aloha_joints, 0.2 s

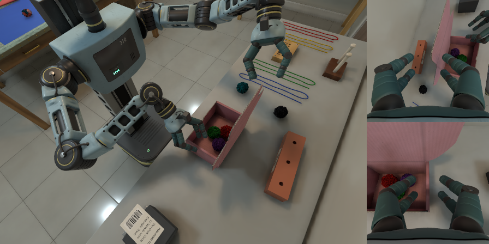R joints 70 36 -64 116 35 -92 155, 568 -107 121, 74 -1 -67, 0 -100 1, 44, tips 19 -30 131, 19 30 131, -19 30 131, -19 -30 131. L joints 93 21 -43 56 -99 87 -140, 662 110 302, 43 -58 -69, -90 -27 -34, 54, tips 19 35 131, 19 -35 131, -19 -35 131, -19 35 131. Torso joints 552. Base. Camera 719 -317 688, -35 37 -86, 80 59 -7
[1.615, 0.374, -0.755, 0.977, -1.728, 1.510, -2.443, 0.48, 0.019, 0.035, 0.131, 0.019, -0.035, 0.131, -0.019, -0.035, 0.131, -0.019, 0.035, 0.131, 1.224, 0.627, -1.111, 2.018, 0.614, -1.611, 2.707, 0.39, 0.019, -0.030, 0.131, 0.019, 0.030, 0.131, -0.019, 0.030, 0.131, -0.019, -0.030, 0.131, 0.552, 0.000, 0.000, 0.000]

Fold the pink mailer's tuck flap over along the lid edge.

[1.601, 0.362, -0.764, 0.993, -1.736, 1.491, -2.425, 0.39, 0.019, 0.030, 0.131, 0.019, -0.030, 0.131, -0.019, -0.031, 0.131, -0.019, 0.030, 0.131, 1.209, 0.626, -1.122, 1.996, 0.595, -1.582, 2.702, 0.24, 0.019, -0.020, 0.129, 0.019, 0.016, 0.128, -0.019, 0.015, 0.128, -0.019, -0.015, 0.128, 0.552, 0.000, 0.000, 0.000]
